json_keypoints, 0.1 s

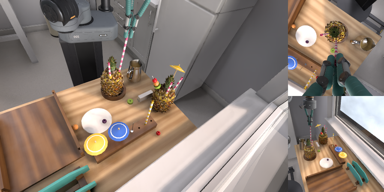R 406 154 355, -7 -12 -99, -100 0 7, 6. Base. Camera 899 -20 638, -55 34 -77, 36 92 15
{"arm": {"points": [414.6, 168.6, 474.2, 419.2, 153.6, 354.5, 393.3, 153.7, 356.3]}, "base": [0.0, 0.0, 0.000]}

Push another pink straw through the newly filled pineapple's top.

{"arm": {"points": [413.4, 166.9, 465.6, 417.3, 152.0, 345.9, 392.3, 152.1, 347.7]}}
